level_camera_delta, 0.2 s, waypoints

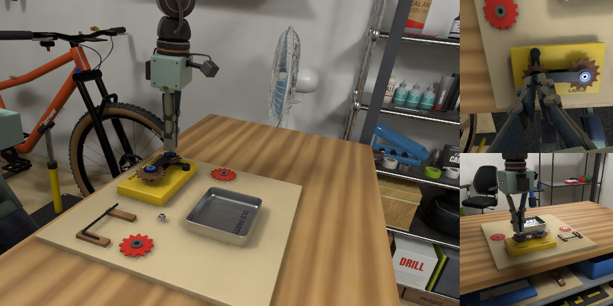R -102 275 656, 0 100 -1, -12 -1 -99, 6. Base. Camera 372, 4 41 91, 100 -10 0

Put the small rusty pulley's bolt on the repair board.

R510490495500511499494 B500500500
